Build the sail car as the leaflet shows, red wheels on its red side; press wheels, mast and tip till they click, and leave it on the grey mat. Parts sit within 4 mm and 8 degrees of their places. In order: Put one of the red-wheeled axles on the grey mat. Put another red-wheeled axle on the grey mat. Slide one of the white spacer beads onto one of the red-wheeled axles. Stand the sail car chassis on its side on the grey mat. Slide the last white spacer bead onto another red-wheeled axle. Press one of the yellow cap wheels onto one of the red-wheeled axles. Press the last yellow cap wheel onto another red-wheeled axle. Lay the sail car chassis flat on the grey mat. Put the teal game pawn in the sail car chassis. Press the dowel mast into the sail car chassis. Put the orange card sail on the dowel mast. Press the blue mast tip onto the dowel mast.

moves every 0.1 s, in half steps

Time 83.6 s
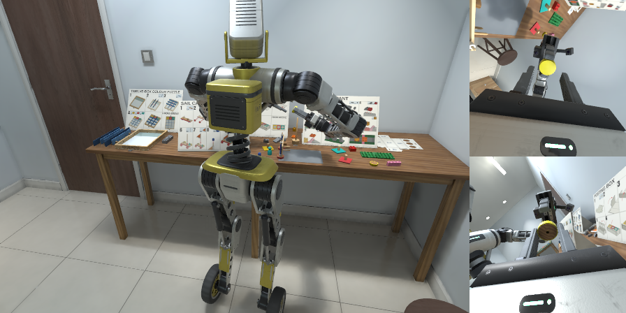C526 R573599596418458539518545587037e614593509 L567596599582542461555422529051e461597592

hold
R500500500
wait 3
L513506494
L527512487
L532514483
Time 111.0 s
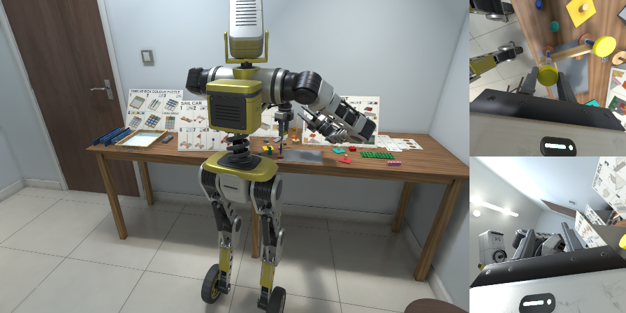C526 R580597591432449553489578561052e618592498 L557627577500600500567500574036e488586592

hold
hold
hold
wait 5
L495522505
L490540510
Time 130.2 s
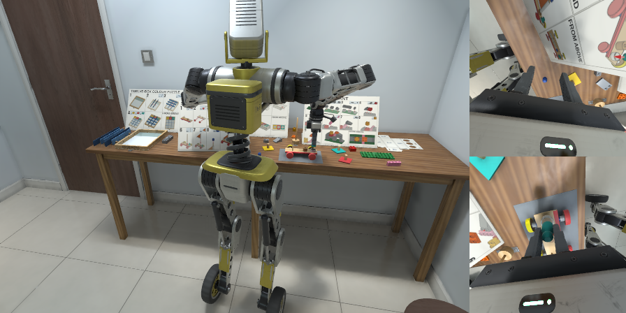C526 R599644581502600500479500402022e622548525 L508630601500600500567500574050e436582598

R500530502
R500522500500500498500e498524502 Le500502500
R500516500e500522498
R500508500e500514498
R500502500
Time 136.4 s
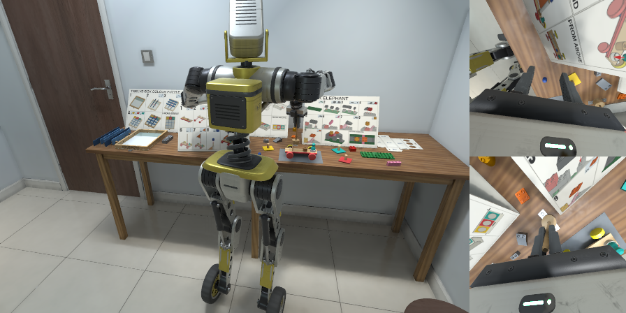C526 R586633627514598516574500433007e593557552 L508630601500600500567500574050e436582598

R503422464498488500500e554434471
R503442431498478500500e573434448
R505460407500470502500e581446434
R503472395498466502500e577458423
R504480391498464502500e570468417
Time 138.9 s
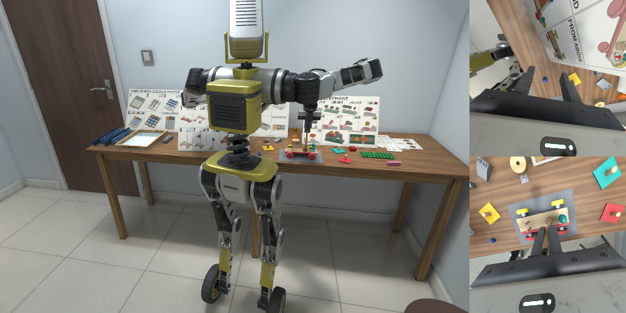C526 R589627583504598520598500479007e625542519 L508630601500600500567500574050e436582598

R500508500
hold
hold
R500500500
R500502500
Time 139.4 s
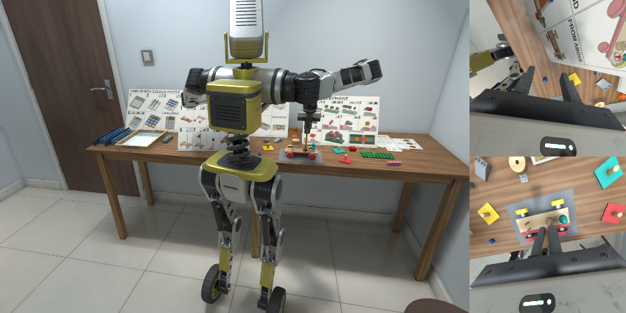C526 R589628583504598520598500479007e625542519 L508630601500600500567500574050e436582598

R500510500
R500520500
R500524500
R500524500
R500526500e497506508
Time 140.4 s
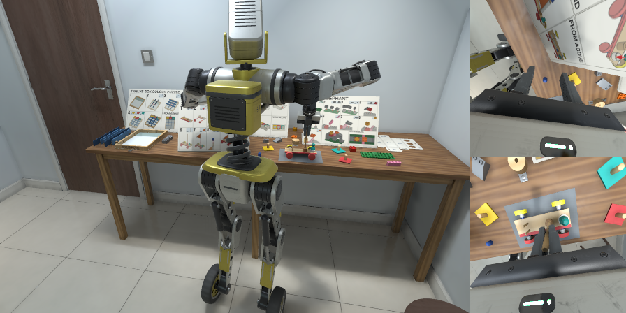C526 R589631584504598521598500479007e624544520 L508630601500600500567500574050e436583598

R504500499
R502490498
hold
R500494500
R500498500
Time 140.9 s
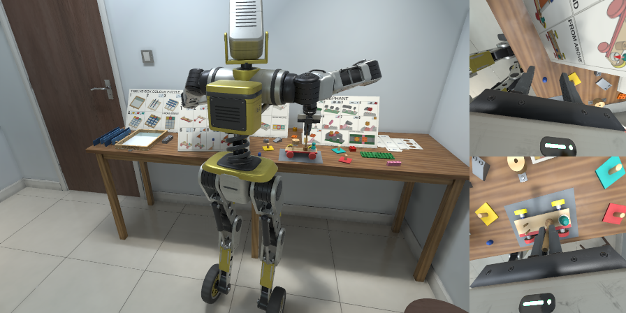C526 R589630583504598520598500479007e624543520 L508629601500600500567500574050e436583598

hold
hold
hold
hold
hold
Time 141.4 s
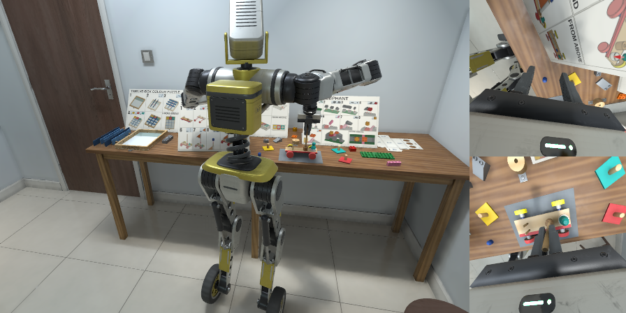C526 R589630583504598520598500479007e624543520 L508629601500600500567500574050e436583598

hold
R500506500
R500510500
R500508500
hold
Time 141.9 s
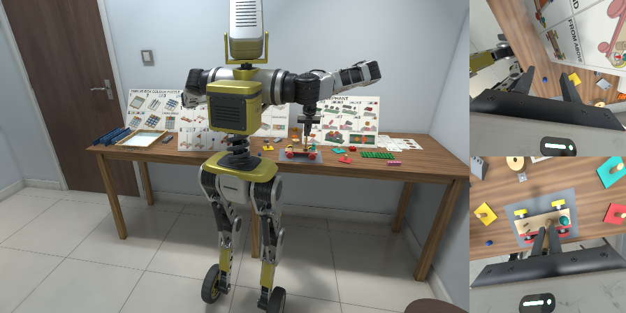C526 R589631583504598520598500479007e624544520 L508629601500600500567500574050e436583598

hold
R500502500500500500517
hold
hold
hold
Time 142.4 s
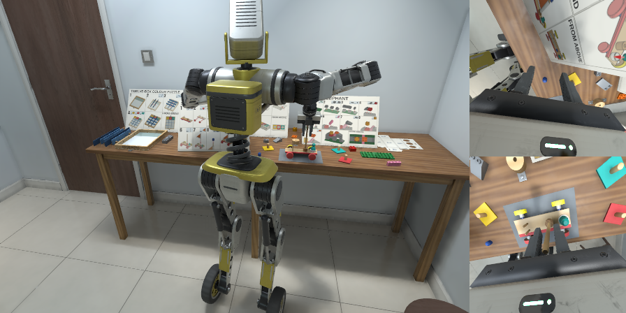C526 R589632583504598520598500479024e624544520 L508630601500600500567500574050e436583598

R500484500
R500458500
R500434500
R500420500e504456480
R500416500
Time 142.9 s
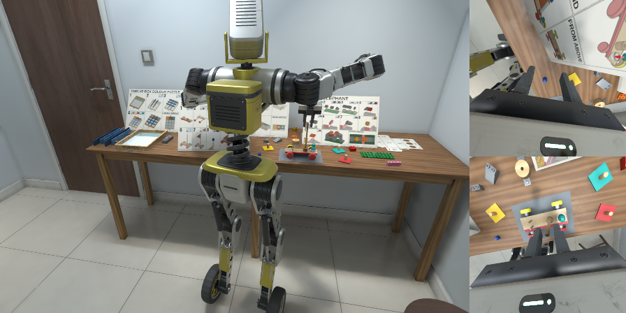C526 R590619583504598521598500479024e625538517 L508629601500600500567500574050e436582598

R500422500
R500438500
R500456500
R500476500
hold
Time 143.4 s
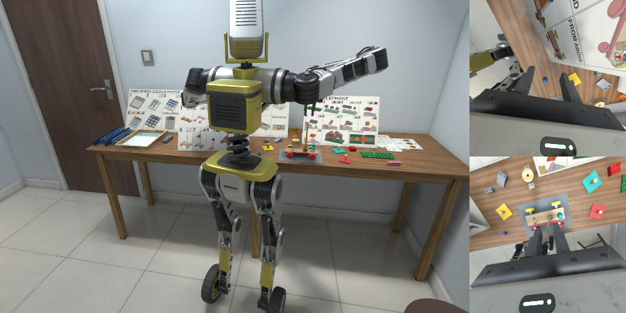C526 R589604583504598521598500479024e625531513 L508630601500600500567500574050e436582598

R500498500
hold
hold
B498500503
B493500512
B485500525
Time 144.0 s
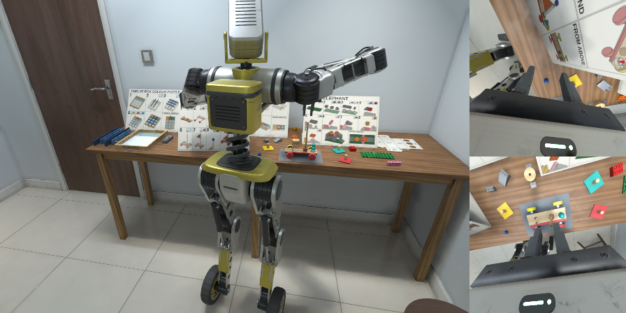C526 R587604584504598520598500481024e624531514 L505630600500600500565500576050e434582596

R498498500 B478499538
R496498499 L496500499 B471499549
R498500502500498500500 B465498558
B461498566
L498498498 B458497572
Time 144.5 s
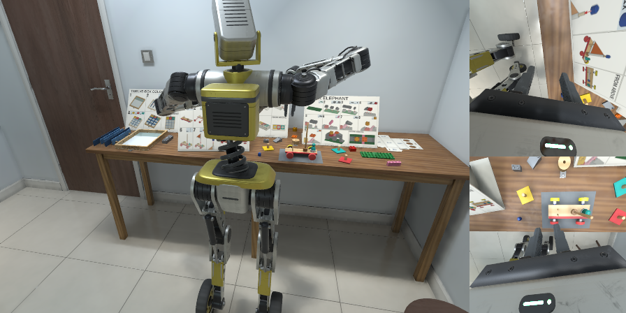C526 R560604583499598521600500504024e613531522 L477630581500600500548500588050e411582565

B456497575
B455497575
B456497573
R500500500 B459497570
B463497564
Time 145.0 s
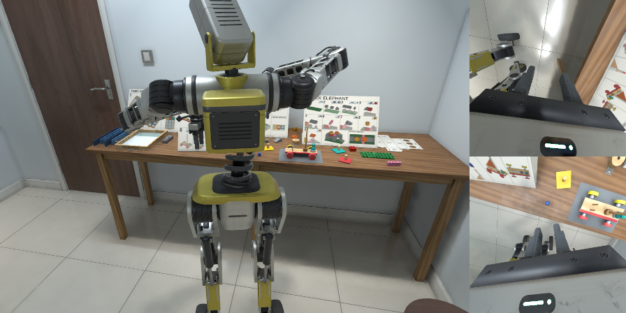C526 R528603573494598520595500531024e595531529 L448629548500600500522500598050e389582515

B468498555
R502500500 B474499545
B480500534
L502502502 B487500521
R502502500 B496500509
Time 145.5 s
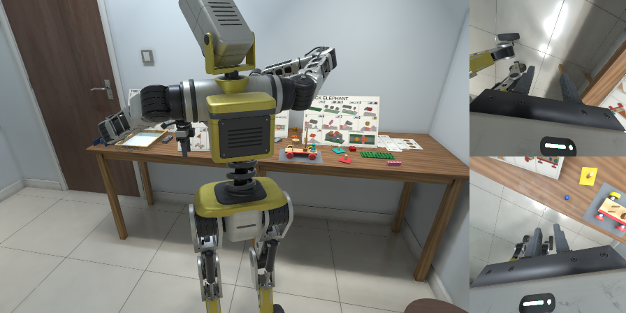C526 R514603565491598519590500543024e585531531 L438630530500600500508500600050e383582484

R504502501 L504500503 B504500507
B512500515
B519500527
R496500501 L496502501 B527501538
B533502548
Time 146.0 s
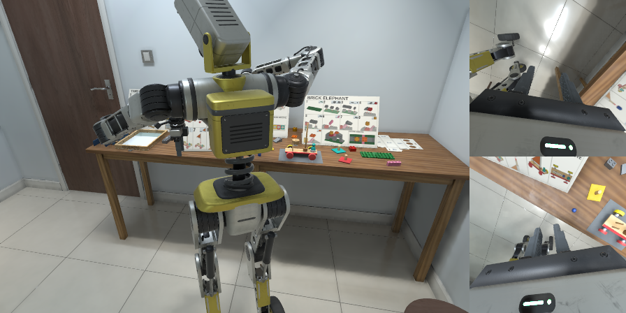C526 R501603576489598518586500551024e577531545 L429629534500600500499500600050e379582483

B539502557
B544502565
R498500502 L500500498 B549503570
B552504574
B553504577
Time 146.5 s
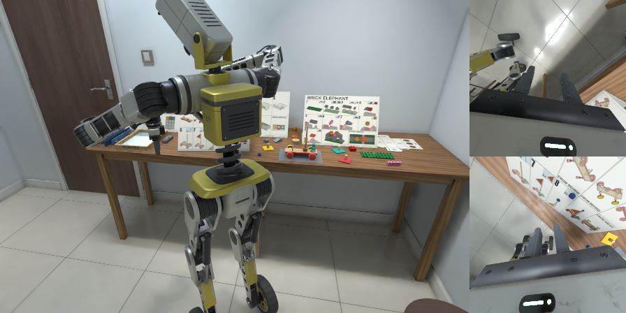C526 R458603597485598514570500572024e541531586 L400630538500600500473500596050e365582477

L498500500 B553504578
B553504577
B552504575
B549503570
B544503564
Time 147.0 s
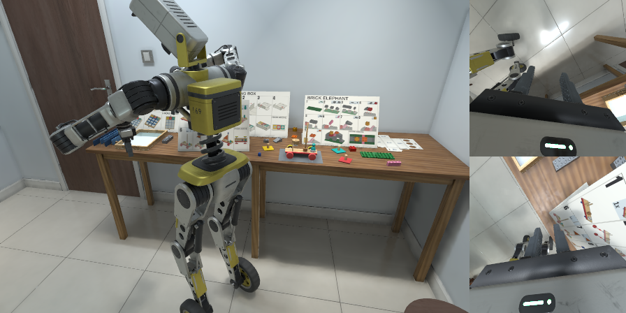C526 R408604607482598509547500588024e490531620 L368630534500600500447500585050e352582465

B539502557
R502500498 B534502549
B527501539
L502500500 B519500528
B511500517
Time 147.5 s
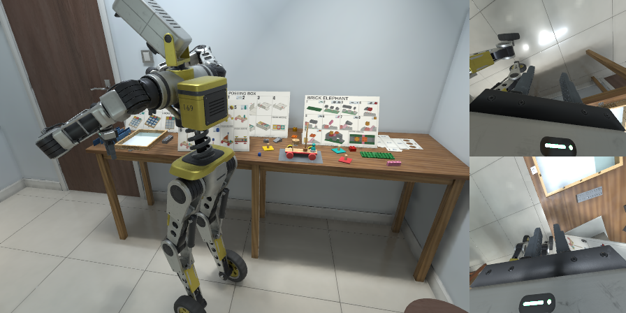C526 R380604606481598507533500595024e455531632 L352630528500600500435500576050e346582457

R504498501 L504498503 B506500506
B511500492
L500500500 B525499478
B540499468
R497504506 L495504505 B549499462
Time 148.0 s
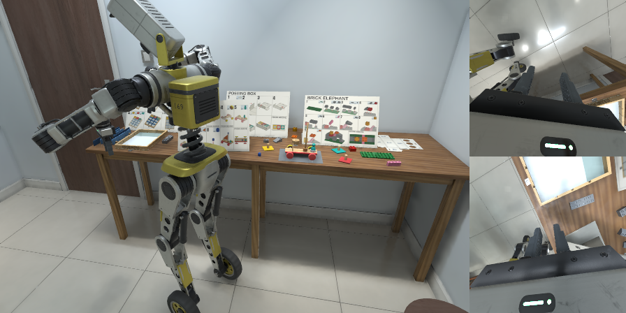C526 R376603618481598508539500592024e452531638 L343630542500600500440500580050e335582468

R500502502500502500500 B549499462
B540499468
R502498498500500500500 B525499480
L503498496
R501496496
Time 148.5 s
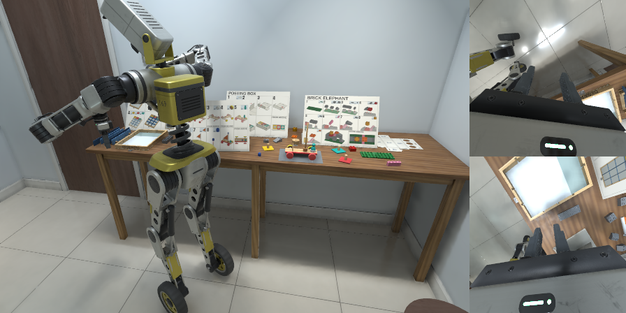C526 R373604633482598509547500588024e450531648 L334630560500600499447501585050e317582490

R501498496
hold
hold
hold
hold
hold
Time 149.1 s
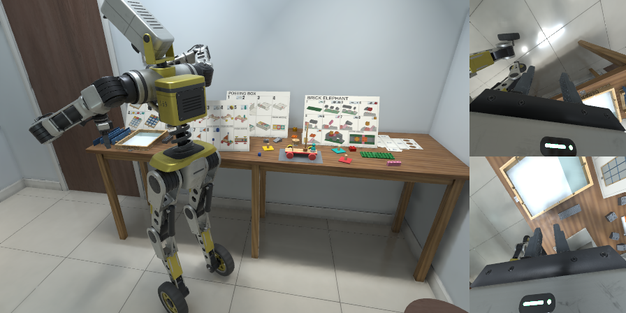C526 R374604632482598510547500588024e450531648 L334630559500600500447500585050e318582489

R528500524494512499540
R556500547490526498540
R574500563488534498540
R579500566486536497540
R581502568484538497537
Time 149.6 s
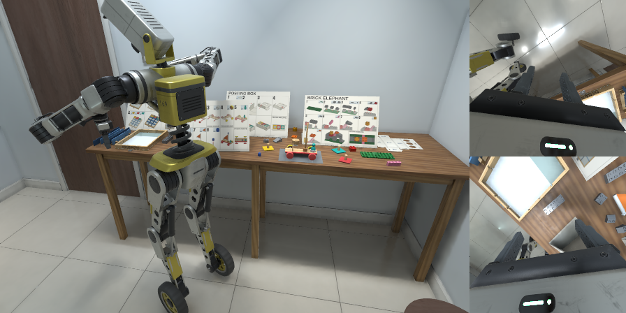C526 R390604647485599504568508573110e467535649 L334630559500600500447500585050e318582489

R581506568485538495500e573518489
R579516568487538495500e561516487
R577526565487540495500
R574540563487540494500
R571552558487540492500
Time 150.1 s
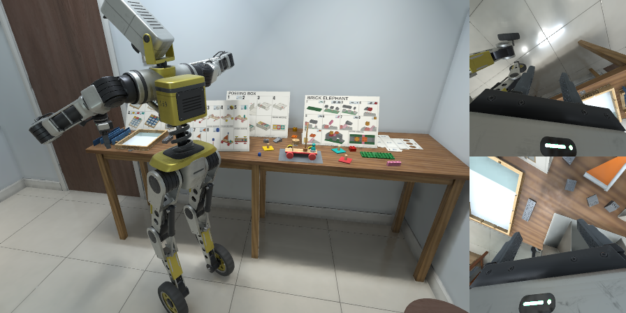C526 R411611664489599495590512541110e484541645 L334630559500600500447500585050e318582489

R565562555487538492500
R562568552487538492500
R560572550490538490500
R560572550490536490500
R560572550489536492500
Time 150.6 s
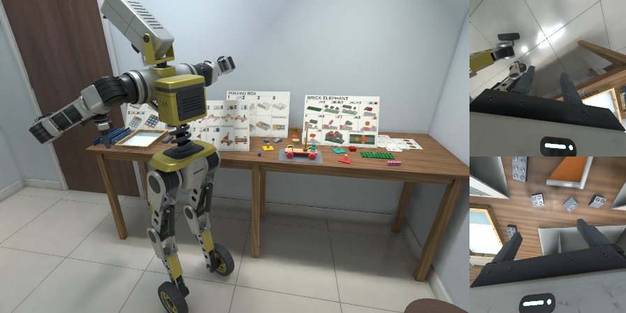C526 R428630679495599486600506505110e484547646 L334630559500600500447500585050e318582489

R558572549489536492500
R554570547489534492500
R547568541491530492500
R530556526497518495500
R512542512500506498500
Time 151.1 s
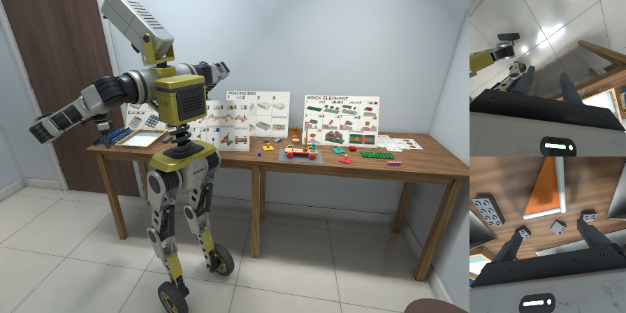C526 R440647688496598479598500480110e476555648 L334630559500600500447500585050e318582489

R501522504
hold
hold
hold
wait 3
R498518502500502500500
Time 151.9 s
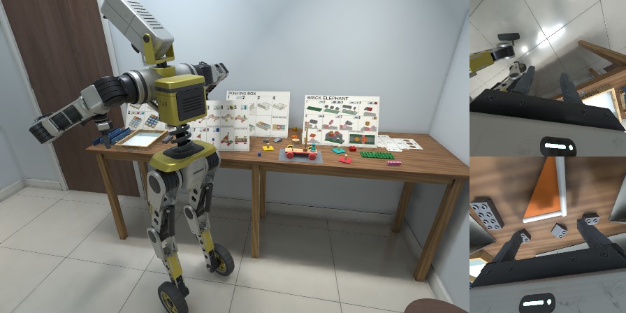C526 R439649689496598480598500480110e474557648 L334630559500600500447500585050e318582489

R495534503
R495542503
R497540504
R500534502
R500526502
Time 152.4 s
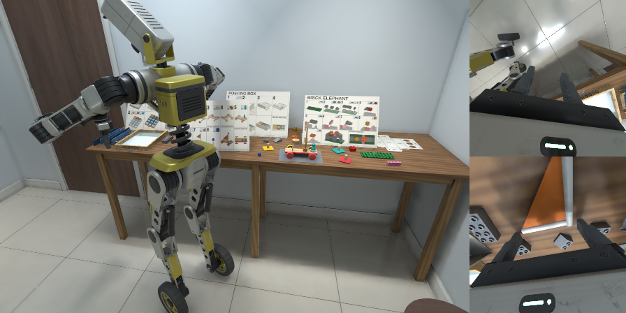C526 R439659689496598480598500480110e468563648 L334630559500600500447500585050e318582489

R500516502
hold
hold
R502498500500500500497
R502500500500500500496
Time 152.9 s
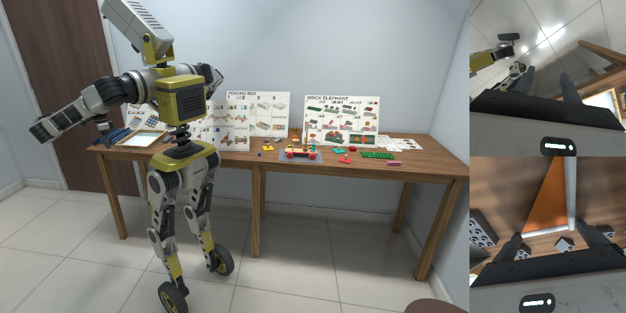C526 R439661690496598480598500480107e467565648 L334630559500600500447500585050e318582489

R500500500
R500500500500500500497
hold
R500500500500500500497
hold
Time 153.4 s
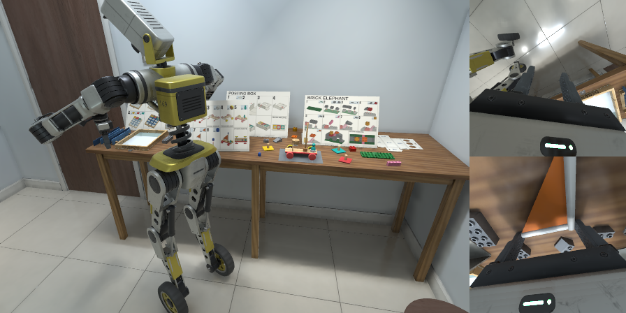C526 R439661690496598480598500480101e467565648 L334630559500600500447500585050e318582489

hold
hold
R500500500500500500497
R500500500500500500509
R500500500500500500497
hold
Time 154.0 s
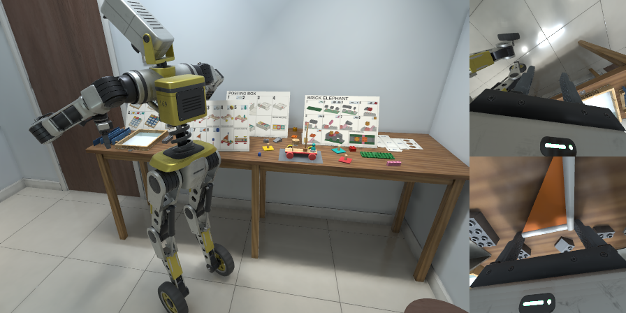C526 R439661690496598480598500480099e467565648 L334630559500600500447500585050e318582489

hold
hold
hold
R498464500 L526484491
R494426499 L552468481
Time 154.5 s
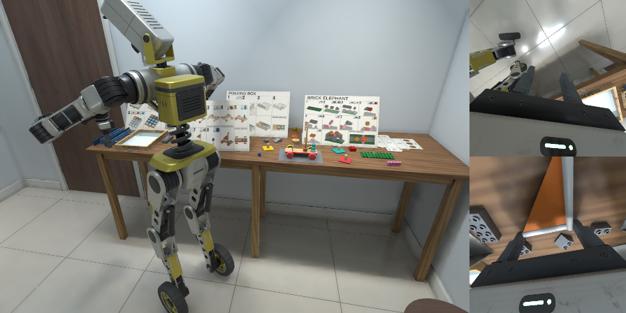C526 R438655690496598480598500479095e469563648 L338627558500600500447500585050e318582489

R478406496505496505500 L564460475
R459406492509492508500 L561460477
R437416488512488510500 L548468482
R421426485516484513500 L532480490e496490511
R412434484517484515500 L517490495e495488507
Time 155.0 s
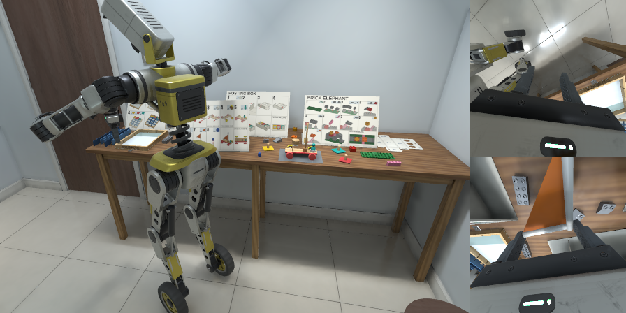C526 R423632687488599491599511490095e478550648 L351619553500600500447500585050e317582491

R410438483517484517500
R410440483517482517500
R410438481519482518500
R413436474521482518500e492472501
R421434463521482516500e496474499
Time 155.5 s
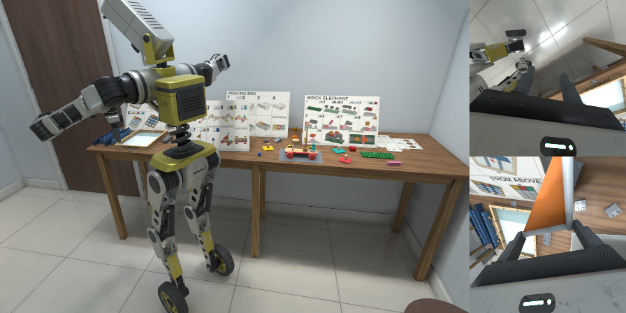C526 R399615681472596505596527510095e477544648 L351619553500600500447500585050e317581492

R434430449522482514500e509480496
R446430439522482514500e513482494
R458432429524482513500
R468434423524484511500
R474434420523486510500
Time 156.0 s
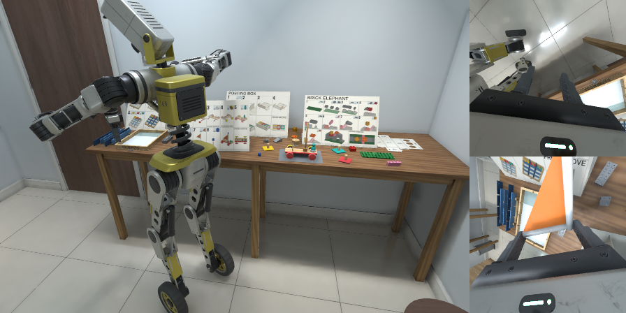C526 R387596662459589521589533532095e480539646 L351619553500600500447500585050e317581492

R474434420522484512500
R474436422523484510500
R477440427521486510500
R482454444517490507500
R489470463511492504500e488480500
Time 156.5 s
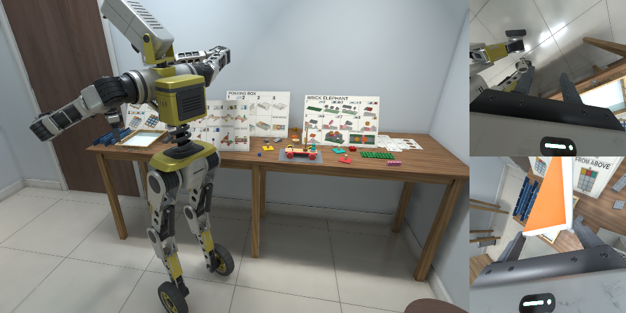C526 R381581644449580531581533549095e479535646 L351619553500600500447500585050e317581492

R493486482
hold
R500502500
hold
hold
B500500497
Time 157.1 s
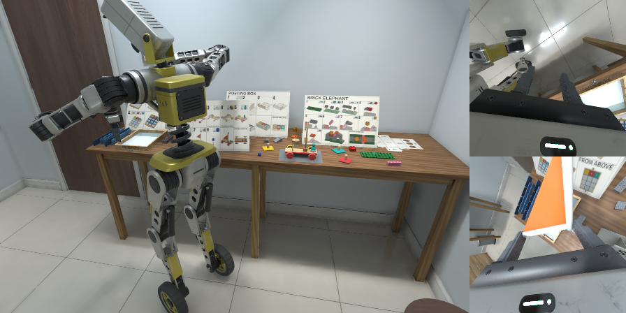C526 R381580642448579531580533550095e478533646 L351619553500600500447500585050e317581492

B500500491
L500500500 B500500483
B500500476
R502500500 B500500470
B500500464
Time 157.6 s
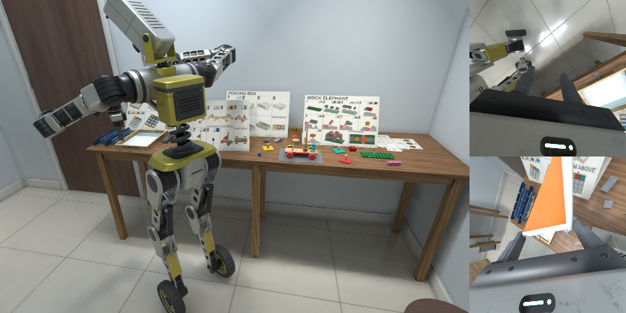C526 R391580646451579536584533543095e487533642 L354619559500600500454500589050e315581500

B500500457
B500500451
L502500502 B500500446
R502500500 B500500441
B500500437
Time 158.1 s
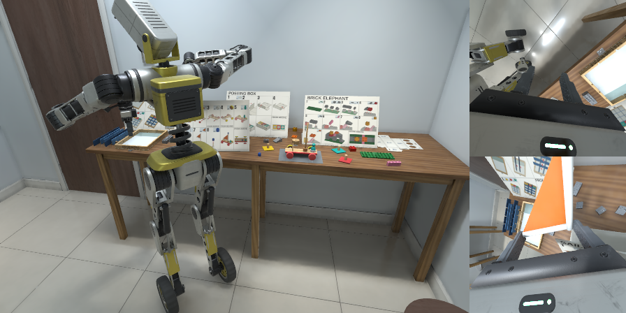C526 R416580652459579545591533525095e508533629 L362619575500600500473500596050e312581523

B500500432
B500500428
B500500425
B500500422
B500500420
